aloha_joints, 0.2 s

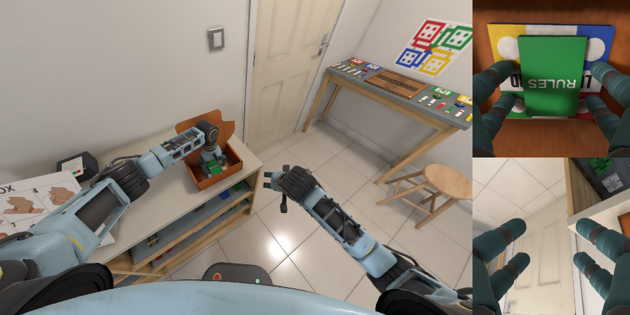R joints 13 30 -41 129 7 -97 -39, 437 -132 927, 53 -3 -85, 5 100 0, 43, tips 19 -30 131, 19 30 131, -19 30 131, -19 -30 131. L joints 56 18 -66 59 57 -83 -19, 559 144 829, 0 0 -100, -59 81 0, 68, tips 19 42 131, 19 -42 131, -19 -45 131, -19 42 131. Torso joints 755. Base. Head 4 52. Camera 129 5 1448, 62 4 -79, 7 -100 0
[0.982, 0.323, -1.155, 1.024, 0.992, -1.445, -0.326, 0.61, 0.019, 0.042, 0.131, 0.019, -0.042, 0.131, -0.019, -0.045, 0.131, -0.019, 0.042, 0.131, 0.229, 0.517, -0.718, 2.259, 0.122, -1.688, -0.673, 0.39, 0.019, -0.030, 0.131, 0.019, 0.030, 0.131, -0.019, 0.030, 0.131, -0.019, -0.030, 0.131, 0.755, 0.000, 0.000, 0.000, 0.069, 0.902]

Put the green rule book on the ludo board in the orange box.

[1.005, 0.351, -1.139, 1.094, 1.005, -1.504, -0.300, 0.62, 0.019, 0.043, 0.131, 0.019, -0.043, 0.131, -0.019, -0.043, 0.131, -0.019, 0.043, 0.131, 0.229, 0.517, -0.719, 2.259, 0.122, -1.689, -0.673, 0.38, 0.019, -0.030, 0.130, 0.019, 0.030, 0.131, -0.019, 0.030, 0.131, -0.019, -0.030, 0.131, 0.755, 0.000, 0.000, 0.000, 0.069, 0.902]
